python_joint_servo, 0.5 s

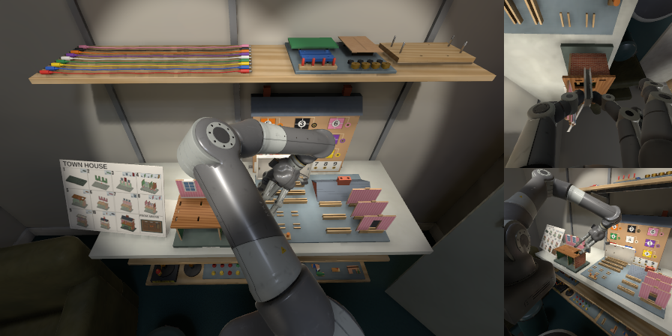R joints -25 59 -71 111 38 123 77, 540 -62 216, 11 61 -78, -96 28 8, 6, tips 0 -17 175, 30 97 176, 0 12 178, -30 95 176. Torso joints 777. Base. Camera 18 132 889, 68 -21 -70, -30 -96 0
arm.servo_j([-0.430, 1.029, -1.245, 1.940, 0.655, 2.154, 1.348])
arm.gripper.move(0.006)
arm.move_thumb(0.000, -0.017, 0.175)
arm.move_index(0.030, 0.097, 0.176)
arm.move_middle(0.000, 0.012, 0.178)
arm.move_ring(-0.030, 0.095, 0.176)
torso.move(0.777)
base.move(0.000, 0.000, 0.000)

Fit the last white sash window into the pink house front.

arm.servo_j([-0.586, 0.942, -1.334, 1.854, 0.619, 2.264, 1.526])
arm.gripper.move(0.000)
arm.move_thumb(0.000, -0.004, 0.170)
arm.move_middle(0.000, -0.008, 0.168)
